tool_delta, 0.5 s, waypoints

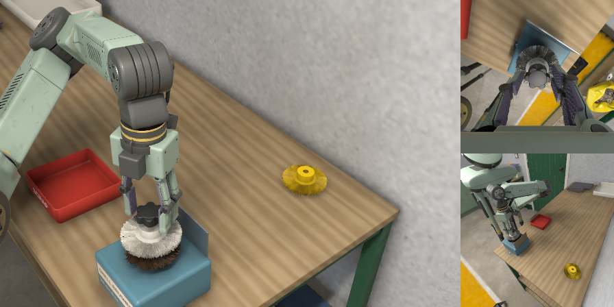R -102 585 619, 0 100 -1, 93 0 -38, 54. Base. Camera 1610, 3 60 80, 100 -4 0

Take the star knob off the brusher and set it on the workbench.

R500500501500500635500 B500500500
